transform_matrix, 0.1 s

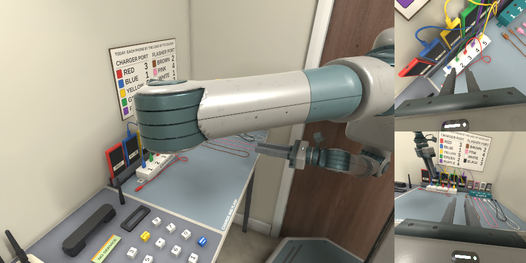R 371 133 113, 96 28 -10, 28 -96 1, 26. L 639 434 135, 38 -10 -92, -28 -96 -1, 27. Base. Camera 6 815 569, 64 -61 -46, -69 -72 -1
right matrix: 0.090 0.277 0.957 0.371 0.034 -0.961 0.275 0.133 0.995 0.008 -0.096 0.113; gripper: 0.026
left matrix: 0.883 -0.280 0.376 0.639 -0.262 -0.960 -0.099 0.434 0.389 -0.011 -0.921 0.135; gripper: 0.027
base: 0.000 0.000 0.000

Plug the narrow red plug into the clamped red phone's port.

right matrix: 0.091 0.277 0.957 0.371 0.034 -0.961 0.275 0.133 0.995 0.008 -0.097 0.113
left matrix: 0.797 -0.580 0.172 0.633 -0.569 -0.815 -0.113 0.464 0.205 -0.008 -0.979 0.139
